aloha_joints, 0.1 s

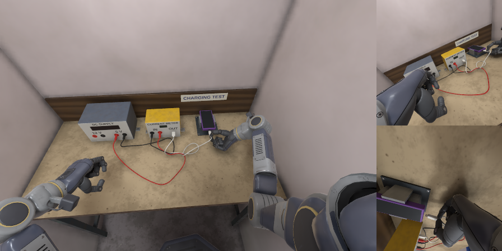R joints 27 25 -5 68 48 -92 102, 543 -210 44, 47 87 -14, -18 -6 -98, 0, tips 17 37 107, 19 52 109, 7 45 62, -10 43 56, -22 42 51. L joints 28 -6 3 129 44 -90 -24, 380 204 158, 16 -34 -93, -96 17 -23, 11, tips 18 -29 106, 18 -65 108, 6 -44 74, -10 -40 66, -21 -39 60. Torso joints 614. Base. Camera 109 -17 672, 63 -13 -76, -21 -98 0
[0.495, -0.104, 0.050, 2.258, 0.761, -1.562, -0.411, 0.11, 0.018, -0.029, 0.106, 0.018, -0.065, 0.108, 0.006, -0.044, 0.074, -0.010, -0.040, 0.066, -0.021, -0.039, 0.060, 0.479, 0.433, -0.090, 1.186, 0.831, -1.607, 1.776, 0.00, 0.017, 0.037, 0.107, 0.019, 0.052, 0.109, 0.007, 0.045, 0.062, -0.010, 0.043, 0.056, -0.022, 0.042, 0.051, 0.614, 0.000, 0.000, 0.000]

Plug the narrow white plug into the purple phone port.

[0.495, -0.103, 0.049, 2.258, 0.761, -1.562, -0.410, 0.11, 0.018, -0.028, 0.107, 0.018, -0.065, 0.108, 0.006, -0.044, 0.074, -0.010, -0.040, 0.066, -0.021, -0.039, 0.060, 0.474, 0.446, -0.091, 1.167, 0.831, -1.607, 1.782, 0.00, 0.019, 0.051, 0.098, 0.022, 0.038, 0.098, 0.007, 0.045, 0.062, -0.010, 0.043, 0.056, -0.022, 0.042, 0.051, 0.614, 0.000, 0.000, 0.000]
